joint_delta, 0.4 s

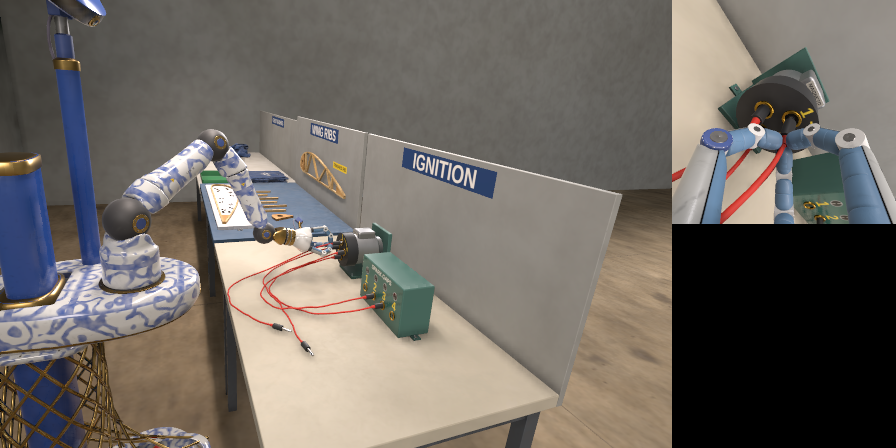R joints -42 54 -22 111 28 -54 68, 688 171 121, 97 1 -23, 12 -86 49, 6, tips 0 -11 133, 10 6 133, -10 6 132. Torso joints 584. Base. Camera 198 -1091 625, 35 89 -30, 93 -35 7

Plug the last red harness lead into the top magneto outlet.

R500500500499500500500494t500506497i492495496m507496496 B500500500
